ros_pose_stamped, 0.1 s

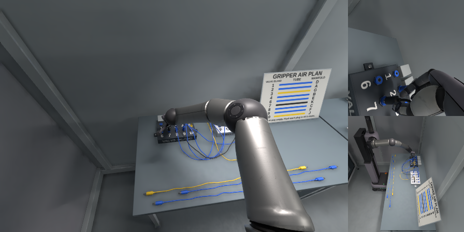R 627 -35 91, 8 -18 -98, 92 38 0, 4, tips 12 28 105, 13 52 105, 5 36 62, -8 33 56. Base. Camera 132 -10 679, 69 -7 -72, -11 -99 0
pose: {position: {x: 0.6267, y: -0.0349, z: 0.0906}, orientation: {x: 0.554, y: 0.826, z: -0.054, w: 0.085}}
gripper: {position: 0.0039}
thumb: {thumb_x: 0.0124, thumb_y: 0.0276, thumb_z: 0.1049}
index: {index_x: 0.0128, index_y: 0.0520, index_z: 0.1054}
middle: {middle_x: 0.0048, middle_y: 0.0362, middle_z: 0.0618}
ring: {ring_x: -0.0081, ring_y: 0.0335, ring_z: 0.0556}
base: {forward: 0.0000, left: 0.0000, turn_left: 0.000}

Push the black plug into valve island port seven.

pose: {position: {x: 0.6260, y: -0.0340, z: 0.0887}, orientation: {x: 0.554, y: 0.827, z: -0.055, w: 0.083}}
gripper: {position: 0.0001}
thumb: {thumb_x: 0.0129, thumb_y: 0.0320, thumb_z: 0.1044}
index: {index_x: 0.0133, index_y: 0.0476, index_z: 0.1049}
middle: {middle_x: 0.0047, middle_y: 0.0363, middle_z: 0.0619}
ring: {ring_x: -0.0081, ring_y: 0.0335, ring_z: 0.0549}
base: {forward: 0.0000, left: -0.0001, turn_left: 0.000}
